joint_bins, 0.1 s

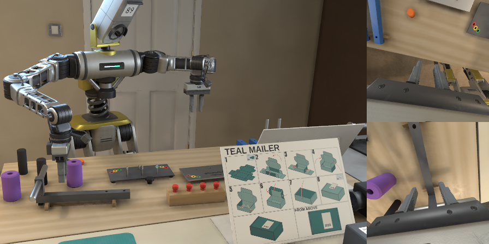R joints 81 48 -89 67 86 -83 -48, 537 -359 112, 0 0 -100, 92 -39 0, 55. L joints 74 77 -66 126 92 -99 34, 338 308 216, 0 1 -100, -26 -97 -1, 30. Torso joints 420. Base. Camera 1766 -696 670, -80 53 -28, 54 84 4

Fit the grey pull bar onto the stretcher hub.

126 126 124 125 129 134 127 127 128 128 128 128 128 128 128 69 128 128 128 128
